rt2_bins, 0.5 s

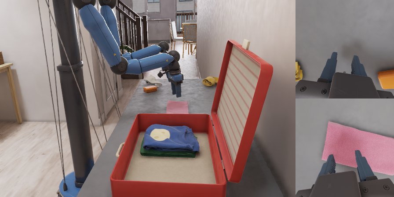R 504 25 83, 8 4 -100, 42 -91 -1, 48. L 474 263 109, 25 0 -97, -97 0 -25, 36. Base. Camera 525 -1484 574, -12 94 -32, 99 11 -4

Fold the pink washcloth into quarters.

0 128 128 128 128 128 128 126 128 128 128 128 128 128 159 136 133 128
